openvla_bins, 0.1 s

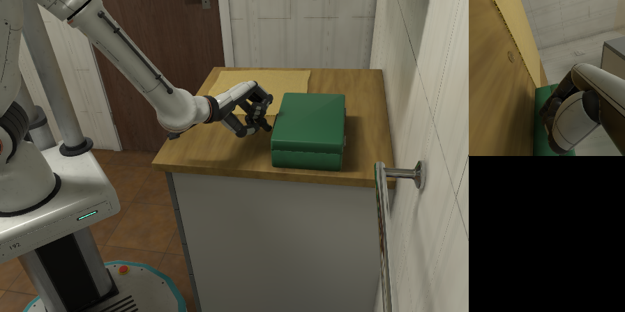R 86 -78 1109, 76 48 43, 22 -82 53, 0, tips 30 63 114, 25 69 177, 9 62 105, -14 57 94, -32 55 84. Camera 620, -9 -81 -57

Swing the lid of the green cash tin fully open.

131 128 127 128 128 128 0 128 128 128 128 128 128 128 128 128 128 128 128 128 128 128
